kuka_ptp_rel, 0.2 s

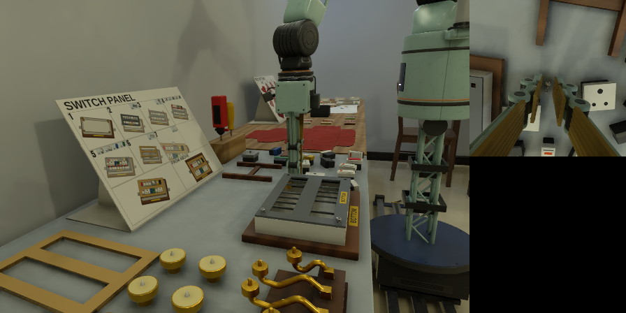R joints -62 70 82 0 27 60, 448 777 34, 0 0 -100, 2 -100 0, 20. Torso joints 345. Base. Camera 280 1595 304, 38 -89 -26, -92 -38 -5

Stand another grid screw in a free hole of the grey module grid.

PTP_REL {A1 2.46, A2 0.43, A3 -3.19, A4 10.72, A5 6.73, A6 -11.02}
